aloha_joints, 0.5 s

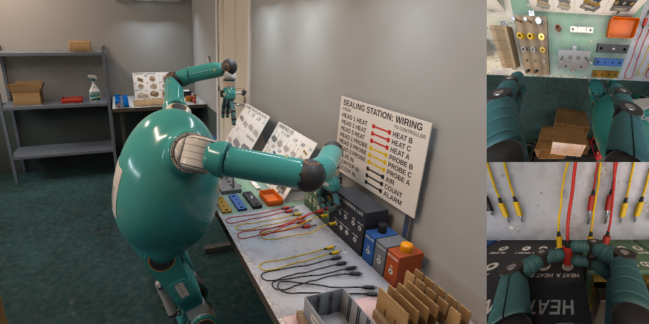R joints 82 52 -66 87 83 -88 -41, 529 -188 95, 2 -1 -100, -5 100 -1, 6, tips 0 -12 129, 12 11 130, -12 11 130. L joints 94 109 -53 124 -59 103 -46, 298 360 337, 0 0 -100, 0 -100 0, 126, tips 0 75 145, 12 -74 147, -12 -74 147. Torso joints 469. Base. Camera -163 -1268 733, 29 89 -34, 95 -31 1
[1.637, 1.909, -0.924, 2.165, -1.024, 1.793, -0.810, 1.00, 0.000, 0.075, 0.145, 0.012, -0.074, 0.147, -0.012, -0.074, 0.147, 1.428, 0.909, -1.154, 1.523, 1.441, -1.528, -0.719, 0.05, 0.000, -0.012, 0.129, 0.012, 0.011, 0.130, -0.012, 0.011, 0.130, 0.469, 0.000, 0.000, 0.000]

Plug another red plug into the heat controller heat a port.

[1.634, 1.900, -0.927, 2.158, -1.030, 1.794, -0.811, 1.00, 0.000, 0.075, 0.145, 0.012, -0.074, 0.147, -0.012, -0.074, 0.147, 1.447, 0.872, -1.153, 1.428, 1.439, -1.529, -0.772, 0.00, 0.000, 0.003, 0.118, 0.012, -0.003, 0.121, -0.012, -0.004, 0.122, 0.469, 0.000, 0.000, 0.000]
